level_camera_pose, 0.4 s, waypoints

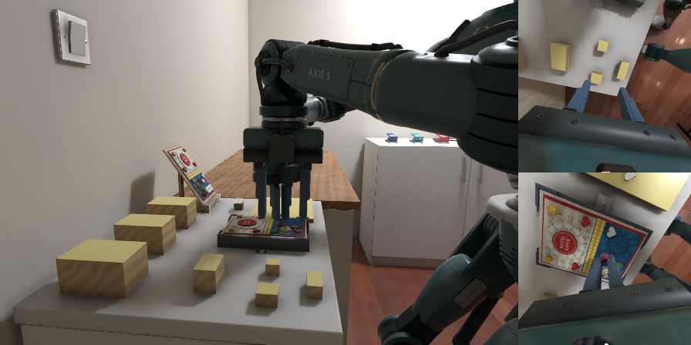R 46 233 717, 0 100 0, 90 0 43, 12. L 35 153 496, 0 100 0, 99 0 -13, 50. Base. Camera 291, 0 19 98, 100 0 0
R511558429500600500590500543012 L509538374500600500599500487050 B500500500

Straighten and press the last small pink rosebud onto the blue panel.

R511558429500600500563500578024
